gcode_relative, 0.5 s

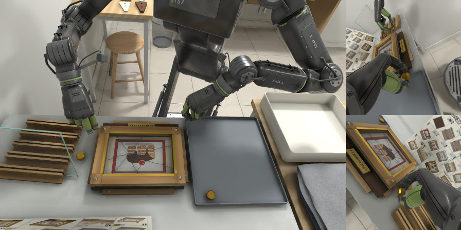R 482 -163 864, -1 0 -100, 66 75 -1, 17, tips 15 31 124, 24 63 125, 6 64 125, -10 42 56, -22 42 51. L 300 122 866, 0 0 -100, -59 81 0, 17, tips 14 -31 124, 24 -64 125, 6 -63 124, -10 -43 56, -22 -42 51. Base. Camera 828 210 1452, -64 -20 -75, -39 92 9

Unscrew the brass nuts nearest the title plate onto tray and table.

T1 G91 G1 X4.8 Y-12.8 Z-33.4 A-0.2 B0.0 C-20.0 S2.5
T2 G91 G1 X-21.9 Y13.6 Z-30.8 A-0.3 B-0.4 C-16.6 S1.6
T2 M100 (thumb) 0.7 1.4 0.6
T2 M100 (middle) 0.0 1.0 -0.2
